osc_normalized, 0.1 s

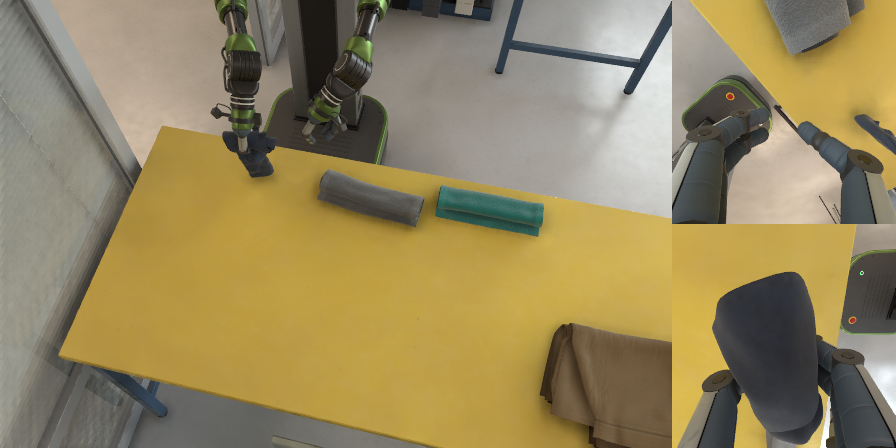R 543 -28 928, 6 0 -100, -100 -6 -6, 2, tips 0 -9 144, 12 10 146, -12 11 146. L 443 136 886, 7 -15 -99, 73 -66 15, 29, tips 0 23 145, 12 -23 147, -12 -23 147. Base. Camera 1441 471 2328, -45 -14 -88, -23 97 -3

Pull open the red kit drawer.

[-0.005, -0.024, 0.002, 0.000, 0.001, -0.016, 1.00, 0.000, 0.000, 0.000, 0.000, 0.000, 0.000, 0.000, 0.000, 0.000, -0.023, -0.001, 0.001, 0.053, -0.032, -0.068, 0.52, 0.000, 0.000, 0.000, 0.000, 0.000, 0.000, 0.000, 0.000, 0.000, 0.000, 0.000, 0.000]
